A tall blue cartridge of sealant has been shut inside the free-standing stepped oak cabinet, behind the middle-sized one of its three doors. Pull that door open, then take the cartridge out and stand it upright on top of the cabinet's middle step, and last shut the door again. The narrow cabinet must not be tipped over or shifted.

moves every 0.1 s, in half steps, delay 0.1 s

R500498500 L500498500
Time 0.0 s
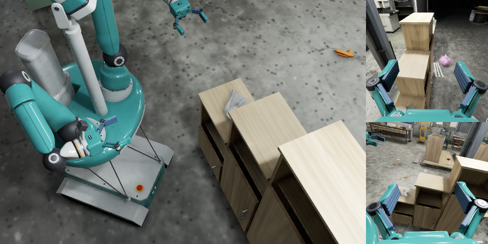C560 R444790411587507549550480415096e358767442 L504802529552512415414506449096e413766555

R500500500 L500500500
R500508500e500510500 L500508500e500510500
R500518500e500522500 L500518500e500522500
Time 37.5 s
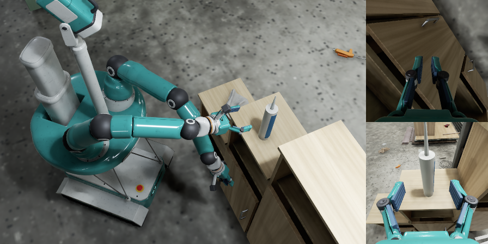C560 R547828441586534537540500408080e425801419 L540957428542589483417545533023e485859485

L451482487505512504540
L474490495503506502530
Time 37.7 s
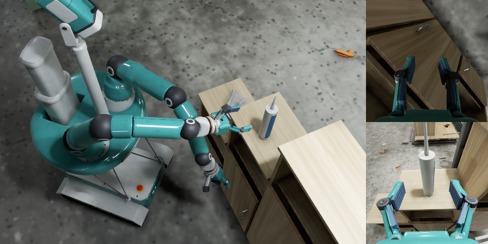C560 R547828441586534537540500408080e425801419 L533954426540590483419543539051e483855483

hold
hold
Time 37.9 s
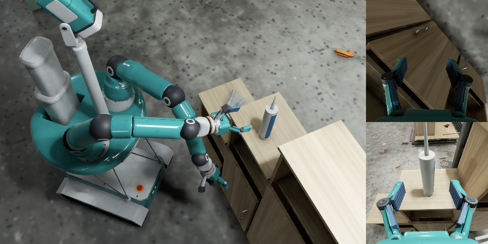C560 R547828441586534537540500408080e425801419 L530953425538591483419542542078e482853482

hold
hold
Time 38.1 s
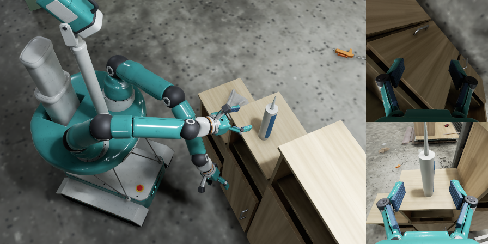C560 R547828441586534537540500408080e425801419 L530954425538591483419542542081e482853482

hold
hold
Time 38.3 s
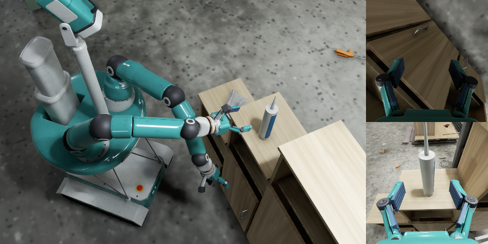C560 R547828441586534537540500408080e425801419 L530954425538591483419542542081e482853482

hold
hold
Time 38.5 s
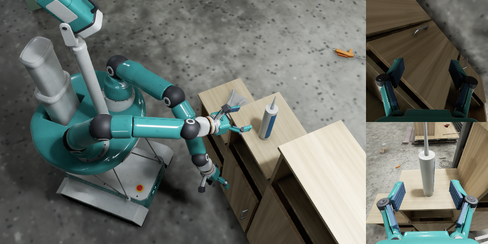C560 R547828441586534537540500408080e425801419 L530954425538591483419542542081e482853482

hold
hold
